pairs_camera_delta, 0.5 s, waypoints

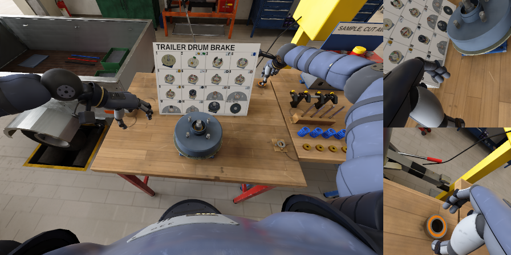R 393 -264 772, 0 56 83, 33 -78 53, 58, tips 15 11 125, 24 83 126, 6 83 125, -10 40 66, -21 39 59. L -199 -25 514, 0 56 83, -85 44 -29, 75, tips 15 -2 124, 24 -92 125, 6 -92 125, -10 -40 66, -21 -39 60. Base. Head -7 56. Camera 1400, 0 -56 -83

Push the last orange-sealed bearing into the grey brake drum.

R: position x=+0 y=+11 z=+19 grip=-5 thumb thumb_x=+0 thumb_y=+6 thumb_z=+0 index index_x=+0 index_y=-4 index_z=+0 middle middle_x=+0 middle_y=-4 middle_z=+0 ring ring_x=+0 ring_y=+0 ring_z=-1 little little_x=+0 little_y=+0 little_z=-1 | L: position x=+1 y=+0 z=-1 rotation rx=+0.2 ry=+0.0 rz=-0.1 grip=-1 thumb thumb_x=+0 thumb_y=+0 thumb_z=+0 index index_x=+0 index_y=+0 index_z=+0 middle middle_x=+0 middle_y=+0 middle_z=+0 ring ring_x=+0 ring_y=+0 ring_z=+0 little little_x=+0 little_y=+0 little_z=+0 | base forward=+0 left=+0 turn_left=+0.0 | head pan=+0.1 tilt=+0.0
